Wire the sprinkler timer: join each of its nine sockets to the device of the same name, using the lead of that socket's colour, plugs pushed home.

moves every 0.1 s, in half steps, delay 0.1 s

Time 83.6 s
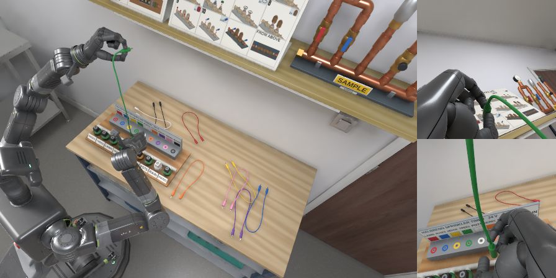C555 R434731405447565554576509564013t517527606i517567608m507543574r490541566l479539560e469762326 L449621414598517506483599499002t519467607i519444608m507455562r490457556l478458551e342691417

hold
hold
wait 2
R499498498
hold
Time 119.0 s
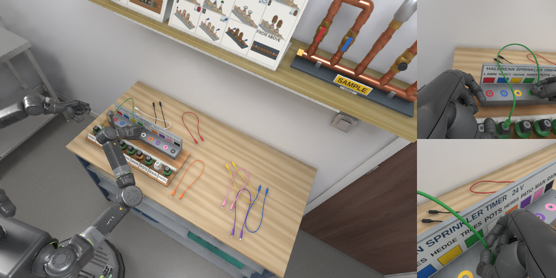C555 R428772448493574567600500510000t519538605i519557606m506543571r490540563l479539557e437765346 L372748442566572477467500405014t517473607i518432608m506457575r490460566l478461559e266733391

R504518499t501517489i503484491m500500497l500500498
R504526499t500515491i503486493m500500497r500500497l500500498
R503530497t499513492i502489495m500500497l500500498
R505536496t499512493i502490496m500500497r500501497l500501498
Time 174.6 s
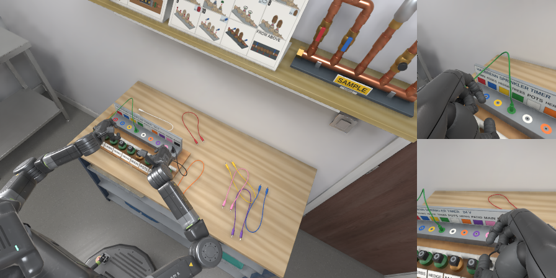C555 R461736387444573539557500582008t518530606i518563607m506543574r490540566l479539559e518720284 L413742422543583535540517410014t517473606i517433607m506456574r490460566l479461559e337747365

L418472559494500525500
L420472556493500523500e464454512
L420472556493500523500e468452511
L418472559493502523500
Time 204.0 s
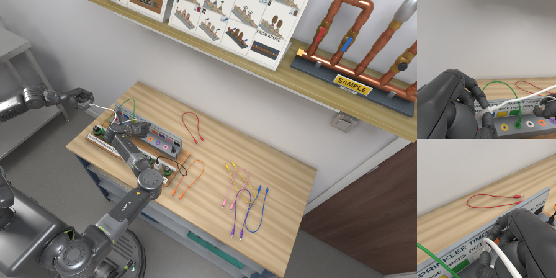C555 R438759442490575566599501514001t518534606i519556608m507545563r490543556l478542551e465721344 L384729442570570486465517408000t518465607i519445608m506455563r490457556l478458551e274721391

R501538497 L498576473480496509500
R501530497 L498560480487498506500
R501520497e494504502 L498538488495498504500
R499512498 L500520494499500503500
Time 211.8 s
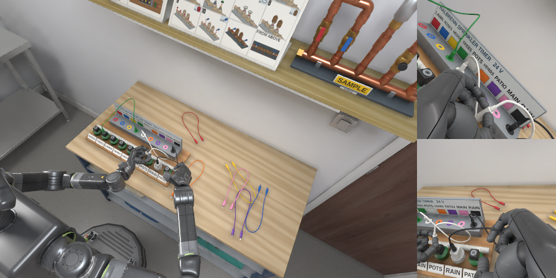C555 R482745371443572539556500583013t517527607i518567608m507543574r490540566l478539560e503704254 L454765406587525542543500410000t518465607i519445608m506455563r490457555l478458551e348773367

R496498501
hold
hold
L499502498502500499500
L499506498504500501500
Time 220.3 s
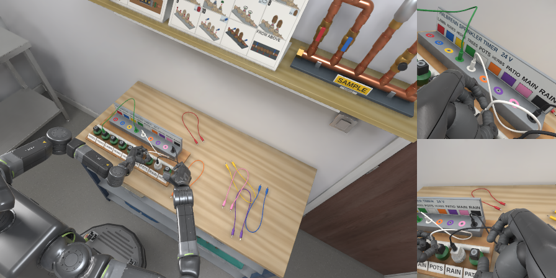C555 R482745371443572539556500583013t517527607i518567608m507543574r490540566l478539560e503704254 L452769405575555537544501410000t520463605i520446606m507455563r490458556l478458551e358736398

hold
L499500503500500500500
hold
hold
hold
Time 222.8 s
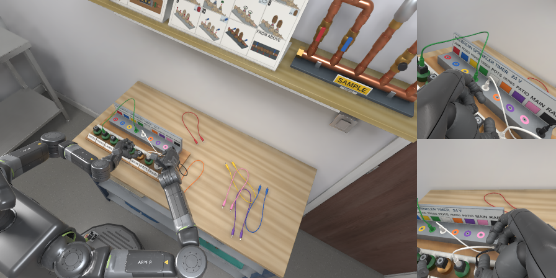C555 R467742390443572539556500583007t517531606i518564608m506543575r490540566l478539560e505703276 L437752404569561538547503412013t517473607i517433608m507456574r490460566l478461560e349743398

R444486565 L448486553498488526500e479416545
R444486565 L444488559496486527500e475390551
R440486573 L435488566494482527500e470394542
R435486578 L432490569490482528500e465422526
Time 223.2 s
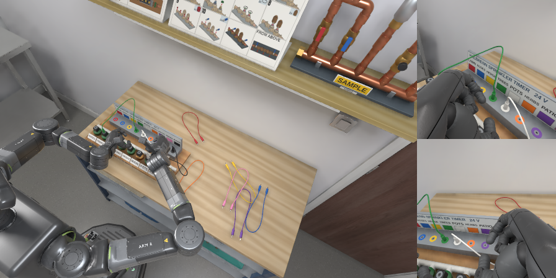C555 R455740405443573539557500582007t517531606i518564608m506543575r490540566l478539560e503704295 L426749416553573543553511416013t517473607i517433608m507456574r490460566l478461560e345727407

R433486579 L432490569490484528500e463446516
R436484574499502498500 L433488571489486529500e462454513
R442486566 L433488571486486528500e461458511
R456488550 L434488568485486526500e467450509
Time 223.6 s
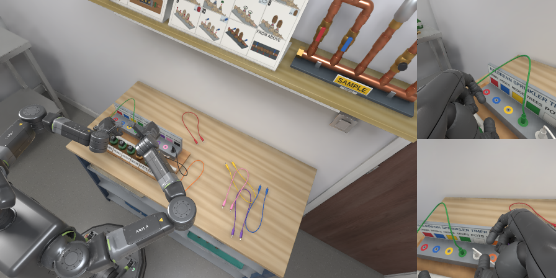C555 R443738422443573539557500582007t517531606i518564608m506543575r490540566l478539560e495703314 L412747431532584543560518422013t517473607i517433608m507456574r490460566l478461560e337714411

R471492533 L434488568483486527500e466434507
R485492518 L436488567483488525500e472422503
R493496504 L436488567482488521500e477426499
L434488568481486519500e480450498
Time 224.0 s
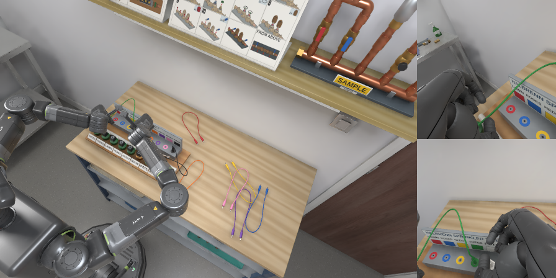C555 R436736430444573539557500582007t517531606i518564608m506543575r490540566l478539560e490702323 L398746445511593535563520425013t517473607i517433608m507456574r490460566l478461560e330701412

L435486570479488520500e485472499
L438488567480490517500
L445490558482490514500
L457492544486492509500
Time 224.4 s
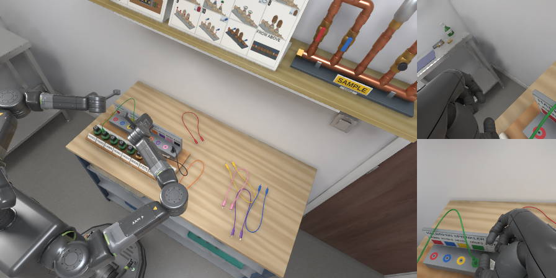C555 R436736430444573539557500582007t517531606i518564608m506543575r490540566l478539560e490702323 L384744459496598521567518428013t517473607i517433608m507456574r490460566l478461560e326694412

L471494528491496505500
L484494514495498504500
hold
L499498498
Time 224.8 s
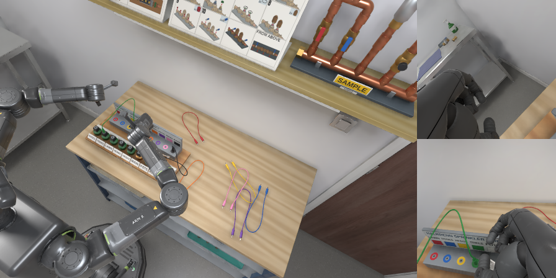C555 R436736430444573539557500582007t517531606i518564608m506543575r490540566l478539560e490702323 L377743466491599513569515429013t517473607i517433608m507456574r490460566l478461560e326694412

hold
hold
hold
hold
R501498497 L501498496
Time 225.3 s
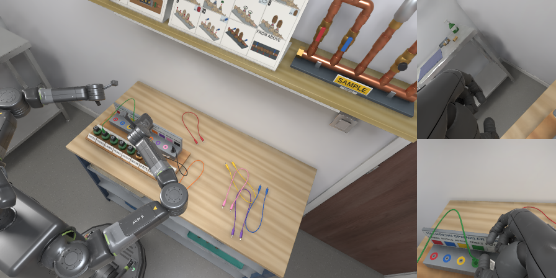C555 R436736430444573539557500582007t517531606i518564608m506543575r490540566l478539560e490702323 L377743467490599513569516430013t517473607i517433608m507456574r490460566l478461560e326694412

R503496495 L503498495
hold
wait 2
R499498498
B499497501
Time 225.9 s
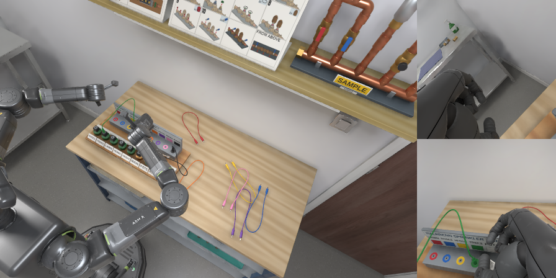C555 R436736430444573539557500582007t517531606i518564608m506543575r490540566l478539560e490702323 L377743466490599513569516430013t517473607i517433608m507456574r490460566l478461560e326694412

B499492502
B498487503
B497482505
B496476506
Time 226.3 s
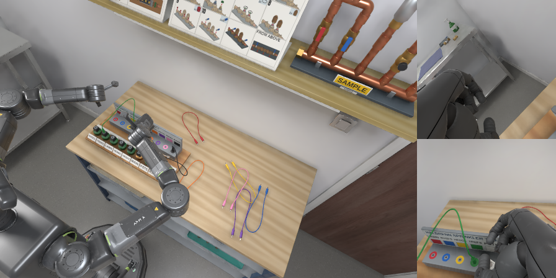C555 R437736429444573539557500582007t517531606i518564608m506543575r490540566l478539560e492702322 L378744465490599512570516430013t517473607i517433608m507456574r490460566l478461560e328694410

B495470507
L501496496 B494465509
B494461510
B494457511
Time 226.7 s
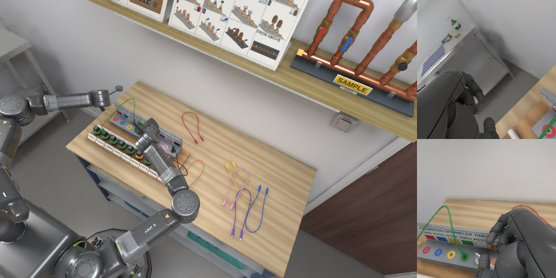C555 R444736422443573538555500583007t517531606i518564608m506543575r490540566l478539560e502702316 L384743457490599512571516431013t517473607i517433608m507456574r490460566l478461560e335694401

B493453512
B492448514
B491445514
B491442515
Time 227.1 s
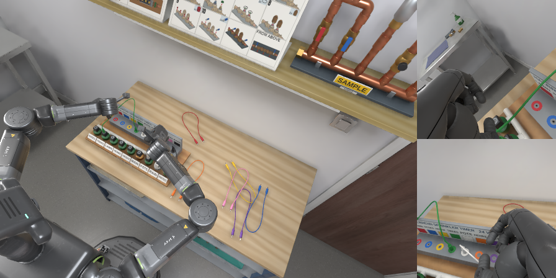C555 R456736412442573535552500585007t517531606i518564608m506543575r490540566l478539560e517702308 L395744445490599512574516434013t517473607i517433608m507456574r490460566l478461560e348694387

B491439516
B490435517
B490433517
B490432517
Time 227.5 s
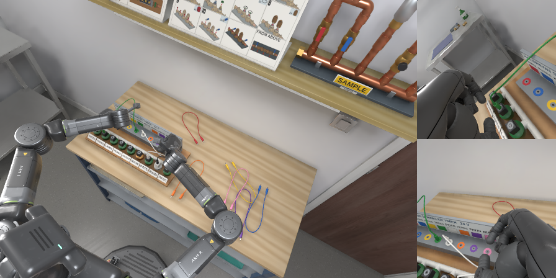C555 R471736400440573533548500588007t517531606i518564608m506543575r490540566l478539560e537702299 L409743429489599511577516438013t517473607i517433608m507456574r490460566l478461560e364694369

B490431518
B489429518
B489429519
B489429518
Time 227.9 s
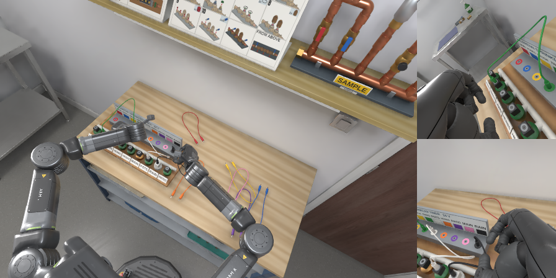C555 R490736386438573529543500590007t517531606i518564608m506543575r490540566l478539560e561702289 L426743412488599511580516442013t517473607i517433608m507456574r490460566l478461560e385694350

B489429518
B490430518
B490432518
B490433517
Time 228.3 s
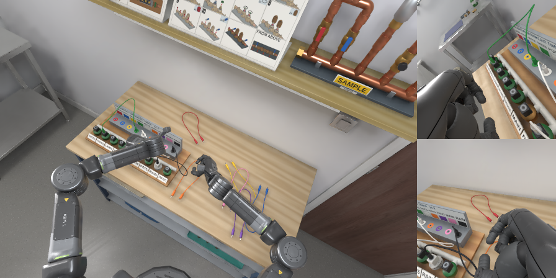C555 R510736373437573526538500592007t517531606i518564608m506543575r490540566l478539560e586702281 L445743395488599510583516446013t517473607i517433608m507456574r490460566l478461560e407694332

B490435517
B490437516
B491439516
B491443515
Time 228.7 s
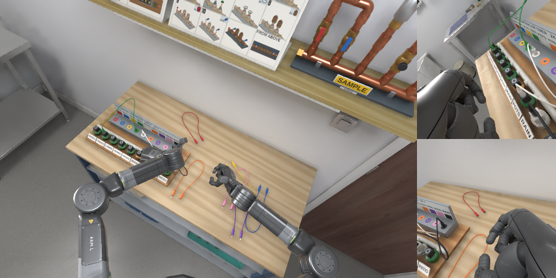C555 R529736363436573523533500594007t517531606i518564608m506543575r490540566l478539560e609702274 L462743381487599509586516451013t517473607i517433608m507456574r490460566l478461560e428694316

B492446514
B492450512
B493454512
B494460511
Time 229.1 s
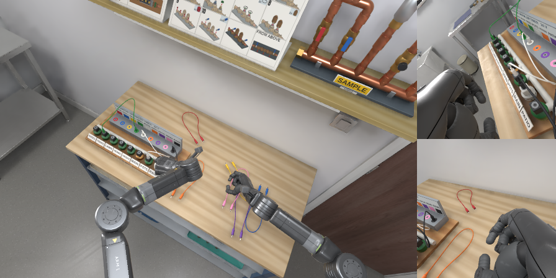C555 R545736354435573520529500596007t517531606i518564608m506543575r490540566l478539560e629702269 L478743370487599509588516454013t517473607i517433608m507456574r490460566l478461560e446694303

B494463510
B495469508
B496473507
B497479505
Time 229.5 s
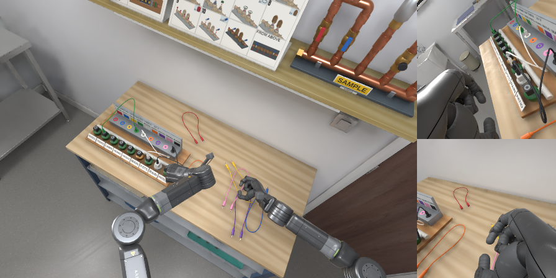C555 R556736349434573518526500596007t517531606i518564608m506543575r490540566l478539560e643702267 L488743363486599509589516457013t517473607i517433608m507456574r490460566l478461560e459694295

B497484504
B498490503
B499495501
hold
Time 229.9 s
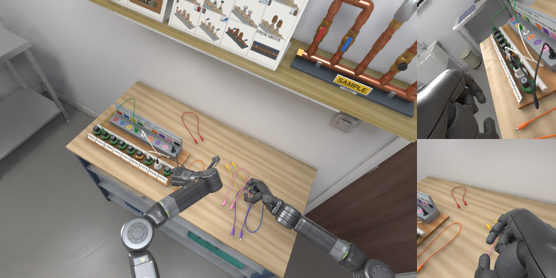C555 R562736347434573517525500597007t517531606i518564608m506543575r490540566l478539560e649702266 L494743360486599508589516458013t517473607i517433608m507456574r490460566l478461560e464694292

hold
hold
R501498497
hold
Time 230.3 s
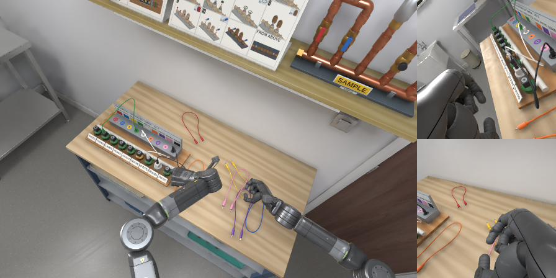C555 R561736347434573517525500597007t517531606i518564608m506543575r490540566l478539560e649702265 L493743360487599508589516458013t517473607i517433608m507456574r490460566l478461560e465694291

hold
hold
hold
L501508497498500501500t500497500i500504500
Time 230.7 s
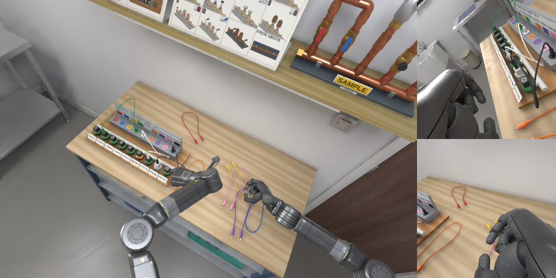C555 R561736347434573517525500597007t517531606i518564608m506543575r490540566l478539560e649702265 L493743360486599508589516458013t517473607i517433608m507456574r490460566l478461560e465694291

L501522497496498499500t500493497i501507497m500500499r500500499l501500499
L501542497492496501500t500499500i500502500m500500501r500499500
L502558499489496499500t501496498i501505498m499500500r500500499
L504576499485494501500t501488495i502512494m500500497r500500497l500500498
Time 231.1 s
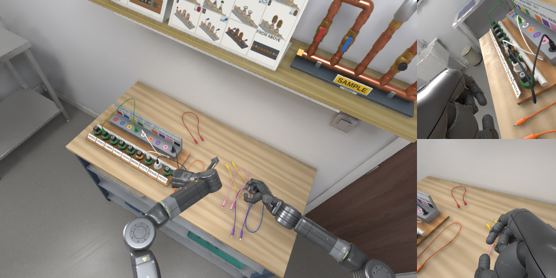C555 R561736347434573517525500597007t517531606i518564608m506543575r490540566l478539560e649702265 L493750360486599504590514459007t517469606i518437607m507456574r490460566l479461559e466696292

L502586499485494499500t500501500i500501500m499500500r500500501l500500501
L504592499485494499500t500504502i499495503m500500501r500500501l500500501e535546510
L501588497487494498500e534542508
L501582497489496497500e537542509
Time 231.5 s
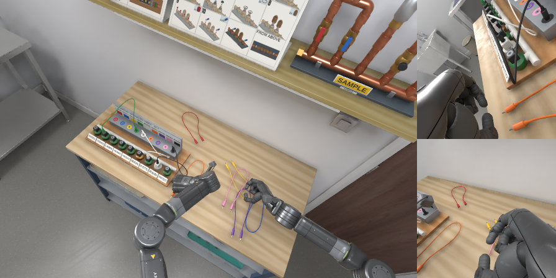C555 R561736347434573517525500597007t517531606i518564608m506543575r490540566l478539560e649702265 L494768360487599492592509462005t518468605i518439607m506457574r490460566l479461560e472705294

L501574497491496497500
L501560497
L501544497497498499500
L500526500
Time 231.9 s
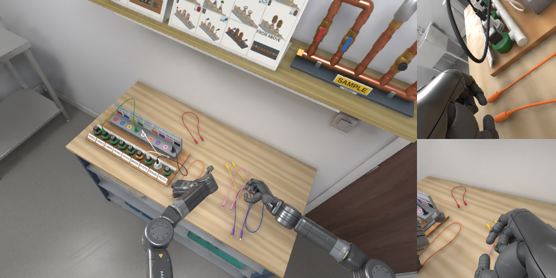C555 R561736347434573517525500597007t517531606i518564608m506543575r490540566l478539560e649702265 L494783359489598486593505464008t518469606i518437608m506456574r490460566l479461560e478713295

L499516498
hold
hold
hold
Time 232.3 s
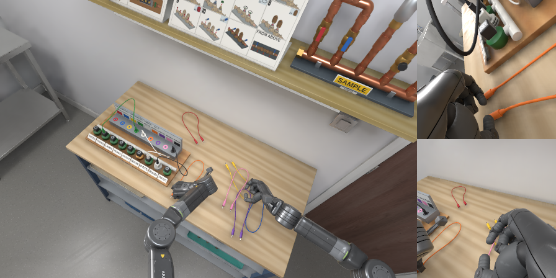C555 R561736347434573517525500597007t517531606i518564608m506543575r490540566l478539560e649702265 L494786359489598485593505464008t518469606i518437608m506456574r490460566l479461560e479716295

hold
hold
hold
L499496498
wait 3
L502502499500508500500
L504506499500514500500
L505512496500518500500
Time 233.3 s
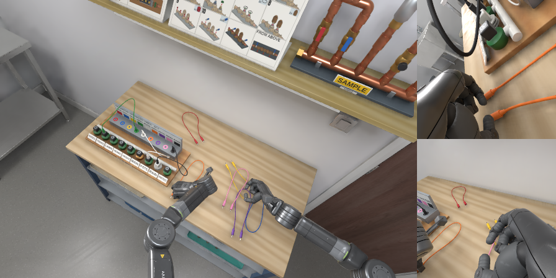C555 R561736347434573517525500597007t517531606i518564608m506543575r490540566l478539560e649702265 L494786360489598486592505462008t518469606i518437608m506456574r490460566l479461560e479716295

L507516496501518502500
L507518496501514502500
L507518496
L507514496
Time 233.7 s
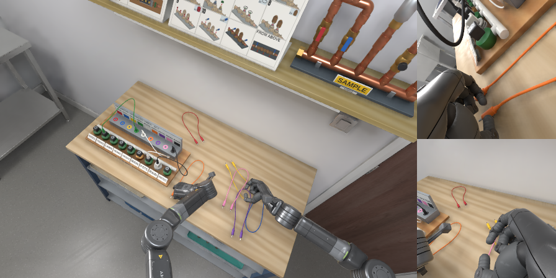C555 R561736347434573517525500597007t517531606i518564608m506543575r490540566l478539560e649702265 L495790360486598487587506452008t518469606i518437608m506456574r490460566l479461560e477717294

L507508496
hold
hold
hold
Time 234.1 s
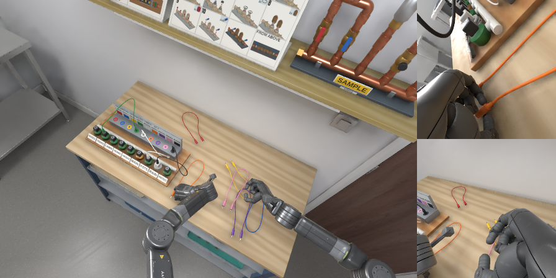C555 R561736347434573517525500597007t517531606i518564608m506543575r490540566l478539560e649702265 L496792359486598487587506451008t518469606i518437608m506456574r490460566l479461560e478719294

L497496499501500497500t500495500i501505500
L496496501501502497500
Li501505500
Li500505500
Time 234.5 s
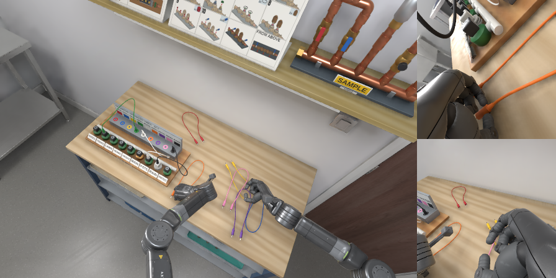C555 R561736347434573517525500597007t517531606i518564608m506543575r490540566l478539560e649702265 L496792359487598488587505451003t518466606i518440608m506456574r490460566l479461560e477719294

L499498498t500501499i500503498
Lt501496497i501506496m500500498r500500498l500500498
Lt501491494i502509493m500500497r500500497
Lt501489494i502509494m500500497l501500497
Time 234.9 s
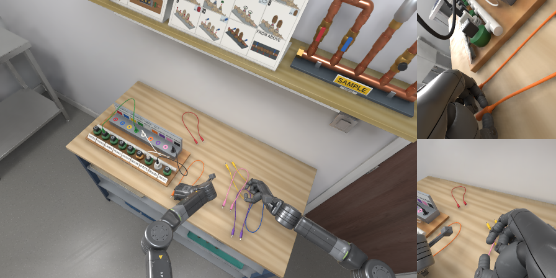C555 R561736347434573517525500597007t517531606i518564608m506543575r490540566l478539560e649702265 L496792360487598488587505450001t518466606i519443607m506457573r490460566l479461559e477719294

Lt501489495i502511495m500500497r500500497
Li502511495m500500497r500500497l501499497
Rt500496500i500503500 L499494498m500500497
L499490498m500500497r500500497l500500498
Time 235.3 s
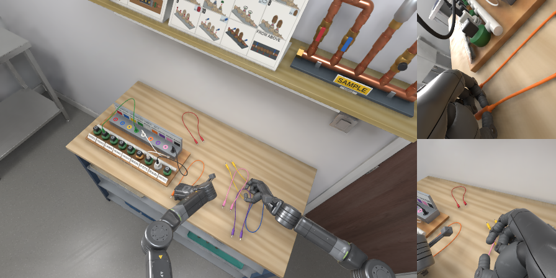C555 R561736347434573517525500597007t517531606i518564608m506543575r490540566l478539560e649702265 L496792360487598488587505451000t518464605i520444608m506456569r490460562l479461556e477719294

L501482497m500500497l500500498
L501472497501502502500i501511493m500500497r500499497l500500498
L501456497501504504500e492472503
L503442495502508506500m500499498l500499498e489462504
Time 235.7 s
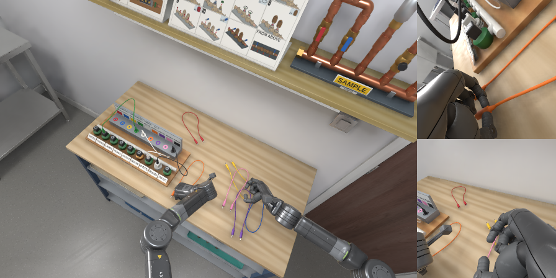C555 R561736347434573517525500597013t517527606i518567608m506543575r490540566l478539560e649702265 L496789360487598488586505450000t518464605i520444608m506456566r490460559l479460553e476717294

L506426494506514511500m500499498r499499499
L510414492509520514500
L511406494510524518500
L512404492513524519500r500499499l500499499
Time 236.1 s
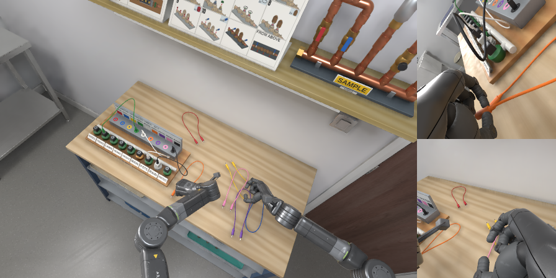C555 R561736347434573517525500597013t518527606i518567608m506543575r490540566l478539560e649702265 L497775359479598494581513442000t518464605i520444608m506455563r490459557l478459551e472708294

L512402492515526520500e483442493
L512400492516528518500
L512400492516528518500
L512404492518528515500
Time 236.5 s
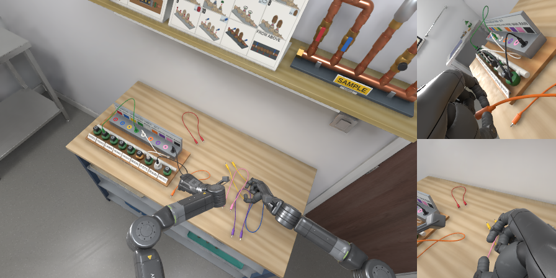C555 R561736347434573517525500597013t518527606i518567608m506543575r490540566l478539560e649702265 L498755359467594509566530431000t518464605i520444608m506455563r490458556l478458551e468697293

L512400492520528515500e478450484
L512400492521528514500e477448480
L512402492521528512500e476452478
L512402492521528512500e471460476
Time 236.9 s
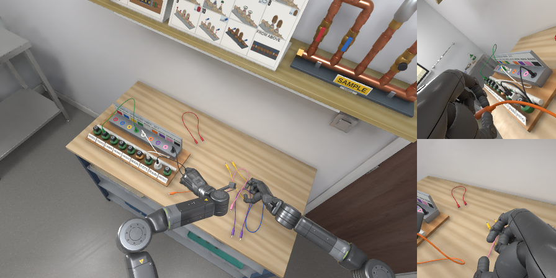C555 R561736347434573517525500597013t518527606i518567608m506543575r490540566l478539560e649702265 L501735358460587529547547425000t518464605i520444608m506455563r490458556l478458551e462687289

L512400492522528510500e468462473
L512402492524528509500e467464471
L512402492523530507500e464468468
L510402492523530505500e462476466
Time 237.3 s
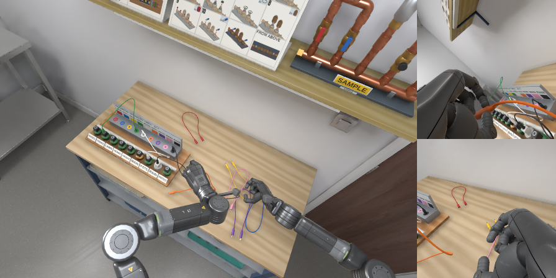C555 R561736347434573517525500597013t518527606i518567608m506543575r490540566l478539560e649702265 L503714358463578551527561426000t518464605i520444608m506455563r490458556l478458551e456678284

L510404492525530504500e461480464
L510404492526530502500e461484464
L511410494526530502500e462492466
L508414499525530500500e460500467
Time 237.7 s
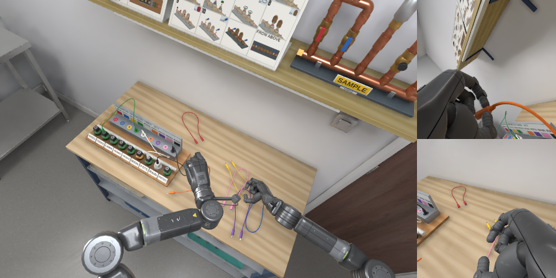C555 R561736347434573517525500597013t518527606i518567608m506543575r490540566l478539560e649702265 L506694357473566570510574434000t518464605i520444608m506455563r490458556l478458551e448673276

L505428503525530498500e460508469
L503436508524530496500
L501440510524530496500
L499436511522530497500t503489495r500499500
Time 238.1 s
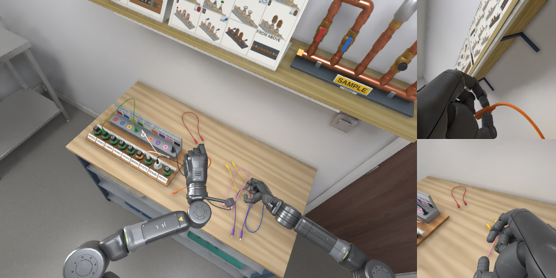C555 R561736347434573517525500597013t518527606i518567608m506543575r490540566l478539560e649702265 L507678359491553585497585447000t518464605i520444608m506455563r490458556l478458551e440674270

L501426510522528495500
L501412510521526493500e486500484
R497496499 L505404509519526494500e494492489
R484496501 L504396507519524494500e500488494
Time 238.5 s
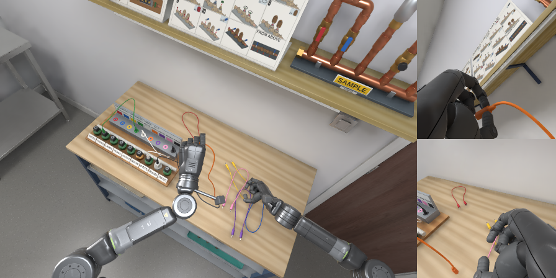C555 R561736347434573517525500597013t518527606i518567608m506543575r490540566l478539560e649702265 L508663362510539591491592461000t518464605i520444608m506455563r490457556l478458550e435677266

R465496507 L504392507516524492500e506486500
R443498512 L503392509516524491500e509486503
R430498517 L503396508516522491500e516486510
R423498517 L504410505515520493500e516488511
